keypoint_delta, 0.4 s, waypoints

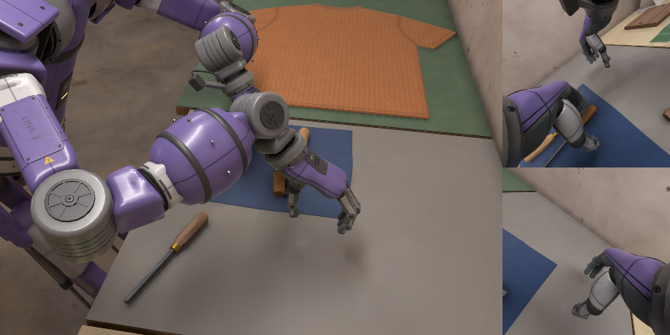R 118 606 634, 0 100 0, 98 0 -18, 65, tips 15 7 124, 21 87 126, 4 87 125, -12 87 122. L 18 615 800, -5 99 -11, -89 0 45, 65, tips 15 -6 124, 21 -87 125, 4 -86 125, -12 -87 122. Base. Camera 1508, 0 62 78, 100 -1 0

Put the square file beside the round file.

R500500500496500501504500499t500500500i500501500m500499501r500500500 L397504371506500512484499493t500501500i500500500m500500500r500500500 B500500500
